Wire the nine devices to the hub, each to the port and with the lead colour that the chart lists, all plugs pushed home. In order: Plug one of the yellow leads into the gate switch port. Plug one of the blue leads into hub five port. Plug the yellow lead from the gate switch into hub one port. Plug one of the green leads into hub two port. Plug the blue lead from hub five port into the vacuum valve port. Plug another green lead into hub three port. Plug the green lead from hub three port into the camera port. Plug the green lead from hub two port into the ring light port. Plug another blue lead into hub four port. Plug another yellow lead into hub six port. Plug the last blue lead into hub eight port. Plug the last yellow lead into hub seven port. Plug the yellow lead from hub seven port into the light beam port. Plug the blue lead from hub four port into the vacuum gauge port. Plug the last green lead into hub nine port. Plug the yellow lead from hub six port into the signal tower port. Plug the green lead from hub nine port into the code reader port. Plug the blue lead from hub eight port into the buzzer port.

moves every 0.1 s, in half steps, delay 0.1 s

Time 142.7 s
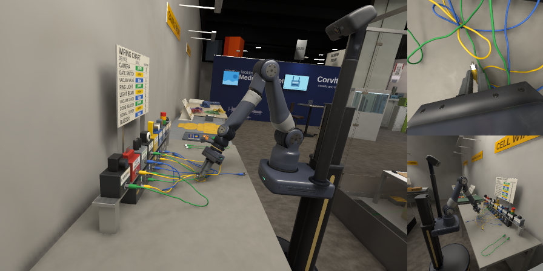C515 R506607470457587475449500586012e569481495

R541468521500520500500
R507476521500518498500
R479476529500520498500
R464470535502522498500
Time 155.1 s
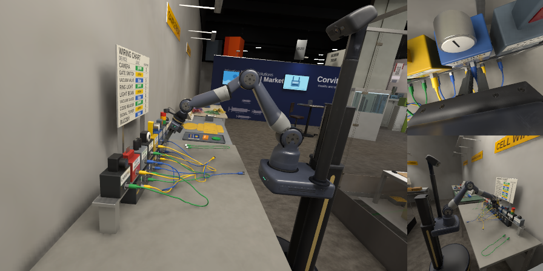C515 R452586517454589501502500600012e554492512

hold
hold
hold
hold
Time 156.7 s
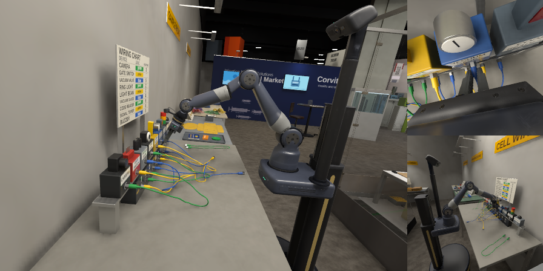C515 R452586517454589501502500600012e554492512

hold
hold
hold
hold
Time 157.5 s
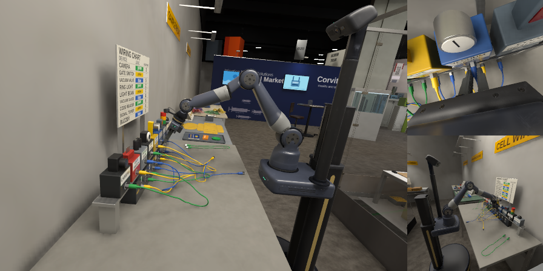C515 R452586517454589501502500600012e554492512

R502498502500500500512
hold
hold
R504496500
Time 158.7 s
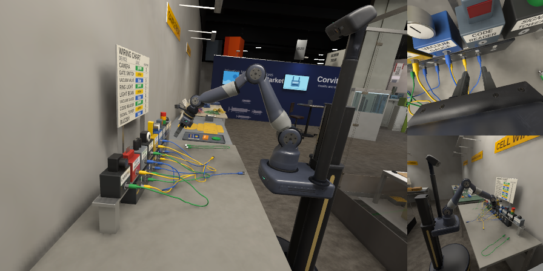C515 R465582537453588498495500600030e564485519

R542534608500490502500
R541532604500490502500
R541536606500490500500
R539536606500490500500
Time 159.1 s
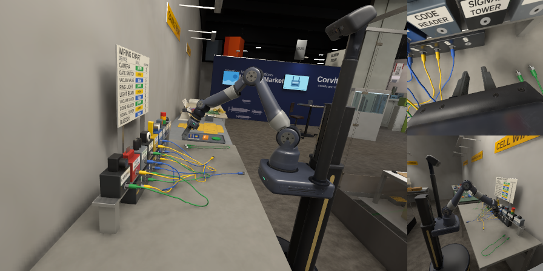C515 R474589561452587494488500599030e565488532

R539538606500490502500
R537538602500490502500
R532538593500490502500
R526538581500492502500
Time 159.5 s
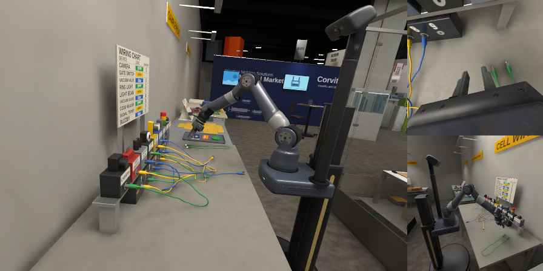C515 R481597581452587490481501598030e565494546

R513538557
R500534530502498500500
R498522512
hold
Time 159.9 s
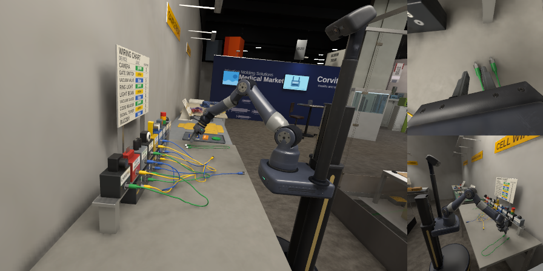C515 R483606594452587488476500597030e563503555

hold
hold
hold
hold
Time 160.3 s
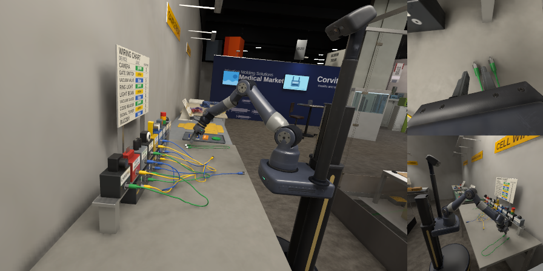C515 R484606595452587488477500597030e563503556

R502498498
R501498496
hold
hold
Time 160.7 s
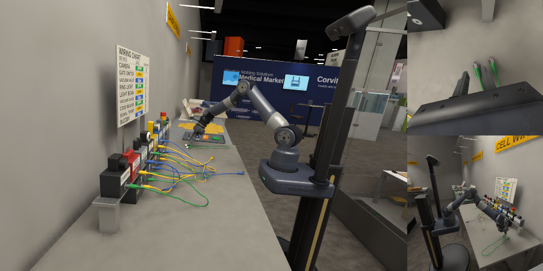C515 R484606594452587488477500597030e563503556

hold
hold
hold
hold
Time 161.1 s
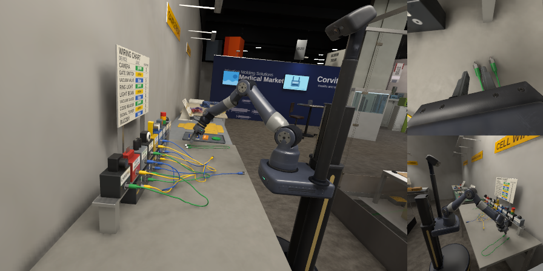C515 R484606594452587488477500597030e563503555

hold
hold
hold
hold
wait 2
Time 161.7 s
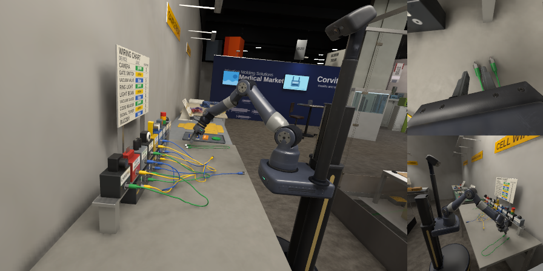C515 R484606594452587488477500597030e563503555

hold
R500522502500498500493
R500544502500496500500
R500544502500496500500
R500526500
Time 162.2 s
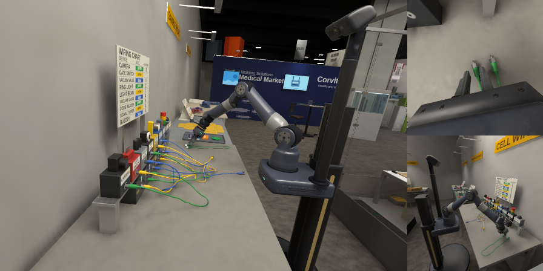C515 R483613594452587487475500597023e561506557

R502518500
R502514498
R502510500
R500508500
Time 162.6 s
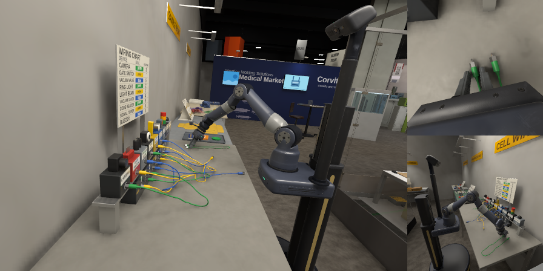C515 R483617594452587487474500597023e560509559

hold
R502500498
R502500498500500500477
hold
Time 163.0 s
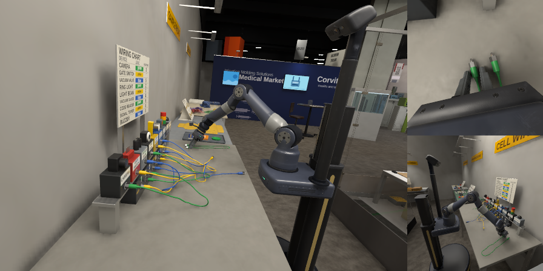C515 R483618595452587487474500597023e559510559

hold
hold
hold
hold
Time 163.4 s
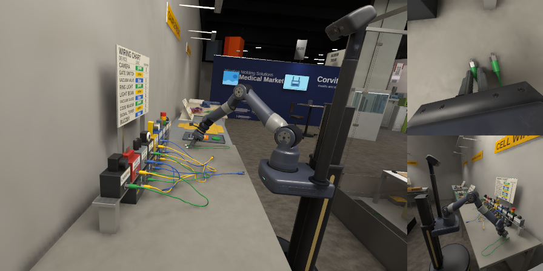C515 R483618594452587487474500597013e559510559

hold
hold
hold
hold
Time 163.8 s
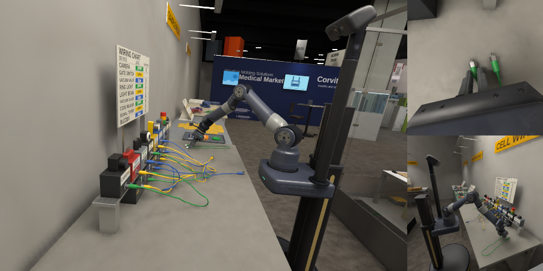C515 R483618594452587487474500597013e559510559

hold
hold
R500494500
R500474498
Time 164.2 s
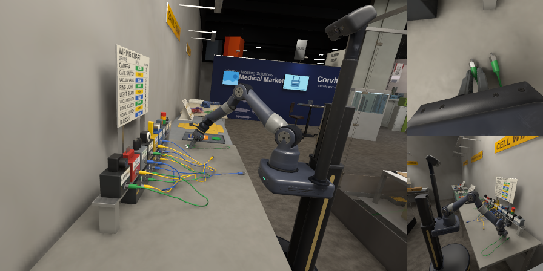C515 R483618594452587487474500597013e559510559

R499452488500502502500
R491444461500506500500
R479448432500512500500
R468464405500518500500
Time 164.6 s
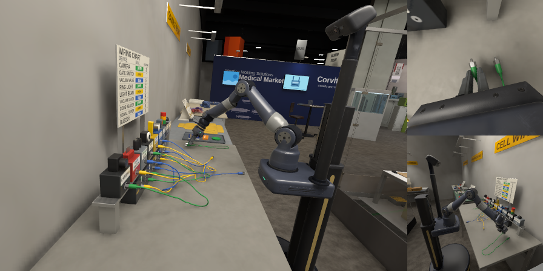C515 R482608589451587489478500597012e561504555

R464482390500522498500
R461492382500522498500
R458494390500520500500
R448500406498516500500
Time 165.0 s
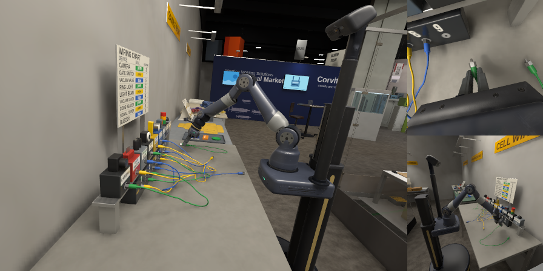C515 R474605568451587496492500600012e559496540

R440508427498514500500
R442518459
R452518486
R472510500
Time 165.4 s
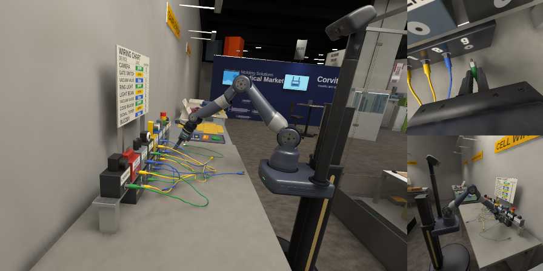C515 R462607552452588500501500600013e552499531

hold
R502498500
hold
R502498500500502500500
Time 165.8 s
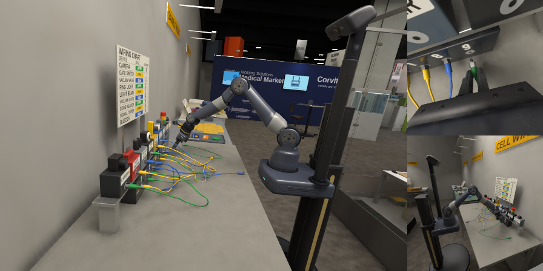C515 R459609552451587500501501600012e549501531

hold
hold
hold
R496498500
R490498501502500502500
